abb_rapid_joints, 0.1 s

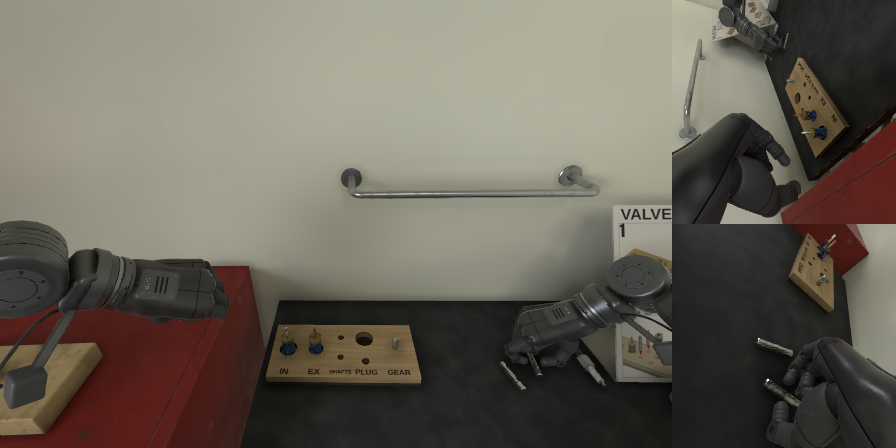R joints 81 45 -71 63 112 -78 -80, 584 -276 -2, 7 0 -100, 0 100 0, 10, tips 17 29 106, 18 65 108, 7 43 74, -10 40 66, -21 39 59. L joints 92 79 -68 125 93 -55 -43, 470 263 167, 56 12 -82, -21 98 0, 9, tips 15 -30 124, 15 -64 126, 7 -44 74, -10 -40 66, -21 -39 60. Torso joints 193. Base. Head 9 20. Camera 163 14 503, 87 14 -48, 15 -99 -2
T_ROB_R: MoveAbsJ [81.2,45.3,-71.1,62.8,111.8,-77.5,-79.8], vmax, fine, tool0;
T_ROB_R: g_MoveTo 9.9;
T_ROB_R: Set_thumb [17.1,29.2,106.2];
T_ROB_R: Set_index [17.8,65.0,108.1];
T_ROB_R: Set_middle [6.5,43.2,73.9];
T_ROB_R: Set_ring [-10.0,40.1,66.0];
T_ROB_R: Set_little [-21.1,39.3,59.4];
T_ROB_L: MoveAbsJ [92.3,79.3,-68.2,124.8,92.9,-54.6,-42.9], vmax, fine, tool0;
T_ROB_L: g_MoveTo 9.2;
T_ROB_L: Set_thumb [15.2,-29.8,124.3];
T_ROB_L: Set_index [15.0,-64.3,125.6];
T_ROB_L: Set_middle [6.6,-43.5,74.2];
T_ROB_L: Set_ring [-9.6,-40.3,66.3];
T_ROB_L: Set_little [-21.2,-39.0,59.8];
Set_torso [192.6];
Set_base [0.0,0.0,0.0];
Set_head [8.5,20.1];

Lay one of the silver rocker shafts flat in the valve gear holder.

T_ROB_R: MoveAbsJ [81.1,45.0,-71.1,62.3,111.7,-77.5,-80.1], vmax, fine, tool0;
T_ROB_R: g_MoveTo 9.7;
T_ROB_R: Set_thumb [17.1,29.3,106.3];
T_ROB_R: Set_index [16.9,65.0,108.0];
T_ROB_R: Set_middle [6.5,43.2,73.6];
T_ROB_R: Set_ring [-10.2,40.5,66.4];
T_ROB_R: Set_little [-21.5,39.5,59.9];
T_ROB_L: g_MoveTo 8.9;
T_ROB_L: Set_thumb [15.2,-29.5,124.3];
T_ROB_L: Set_index [15.5,-64.7,124.9];
T_ROB_L: Set_ring [-9.6,-40.3,66.4];
T_ROB_L: Set_little [-20.7,-39.1,59.9];
